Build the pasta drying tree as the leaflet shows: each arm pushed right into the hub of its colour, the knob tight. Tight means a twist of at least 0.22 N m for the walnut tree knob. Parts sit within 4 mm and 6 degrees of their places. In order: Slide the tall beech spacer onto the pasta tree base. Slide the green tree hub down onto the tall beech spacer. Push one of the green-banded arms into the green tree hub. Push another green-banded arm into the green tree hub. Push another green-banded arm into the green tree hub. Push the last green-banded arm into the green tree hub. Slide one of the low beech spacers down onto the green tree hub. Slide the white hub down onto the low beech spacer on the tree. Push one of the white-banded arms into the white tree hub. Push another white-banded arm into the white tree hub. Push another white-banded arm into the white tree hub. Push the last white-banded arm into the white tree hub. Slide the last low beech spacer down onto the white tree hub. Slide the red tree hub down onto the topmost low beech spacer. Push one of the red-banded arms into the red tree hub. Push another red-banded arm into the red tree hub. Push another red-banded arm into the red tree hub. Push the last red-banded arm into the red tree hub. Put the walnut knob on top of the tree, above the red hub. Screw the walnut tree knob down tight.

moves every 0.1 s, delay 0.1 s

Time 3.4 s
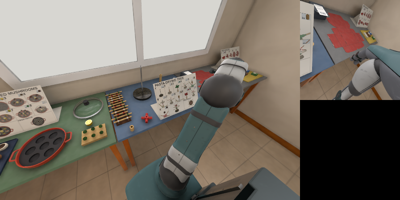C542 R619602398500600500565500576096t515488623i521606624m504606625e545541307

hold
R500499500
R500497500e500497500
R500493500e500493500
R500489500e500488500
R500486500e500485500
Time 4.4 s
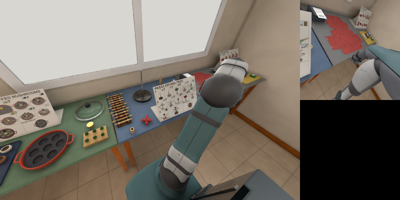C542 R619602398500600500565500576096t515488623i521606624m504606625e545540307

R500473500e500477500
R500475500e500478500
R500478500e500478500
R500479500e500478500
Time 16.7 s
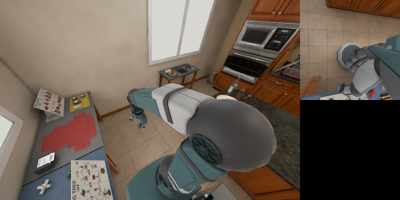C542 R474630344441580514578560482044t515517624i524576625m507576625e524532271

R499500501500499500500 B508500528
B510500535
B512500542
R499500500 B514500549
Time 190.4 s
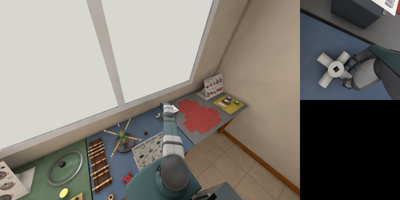C542 R531743438441580491579560512016t515531625i524562626m507562625e530641359

Ri499490497m499491497
Ri499490497
hold
hold
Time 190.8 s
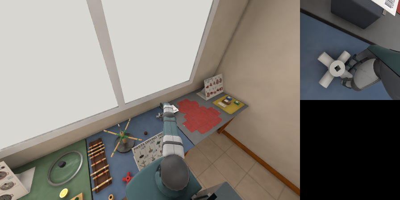C542 R531743438441580491579560512015t514532624i524562626m506562626e530641359

R500492500
R500483500
R500479501
R500484500
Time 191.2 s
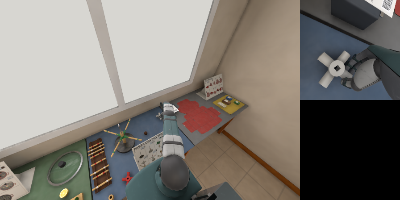C542 R531739438441580491579560512015t515532624i524562626m506562626e530632360

R500491499
hold
hold
hold
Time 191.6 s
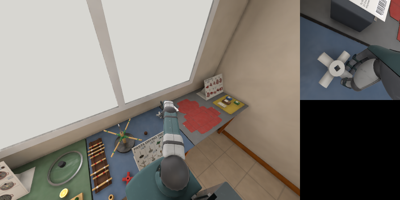C542 R531735438440580491579560512015t515532624i524562626m506562626e530629361

R492491494500502500500
R482481485500505500500
R470470475499508500500
R462466467498510500500
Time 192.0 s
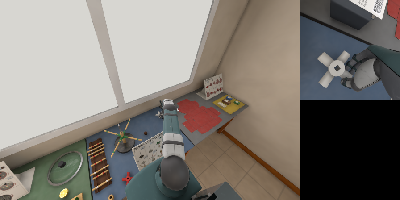C542 R527732435440580493579560510015t515532624i524562626m506562626e529620362

R458464464498511500500
R456465462498511500500
R455465461497510500500
R455466462497509499500
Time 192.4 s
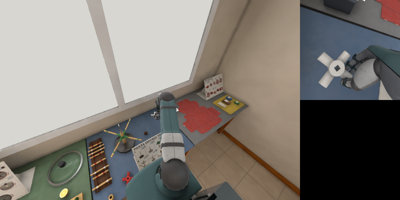C542 R508716420440580502580560495015t515532624i524562626m506562626e517588357

R455465463497509499500
R456464464498509499500
R456462464498508499500
R457460464498507499500
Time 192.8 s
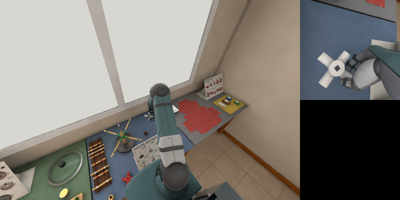C542 R490702405441581508579559483015t515532624i524562626m506562626e506570347

R458459465498506499500
R459459465498506498500
R459459466499506498500
R459458466499505498500
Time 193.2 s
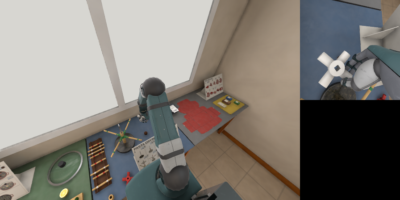C542 R473685391444582512578557474015t515532624i524562626m506562626e498556332

R458458466499505498500
R458460466499505498500
R457463465499504498500
R455467464499504497500
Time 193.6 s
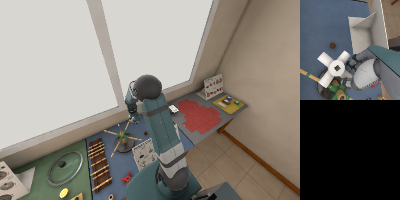C542 R455668376447583516577555468015t515532624i524562626m506562626e493547317

R454474464499504497500
R455482467499503497500
R464490474
R475497483500501498500
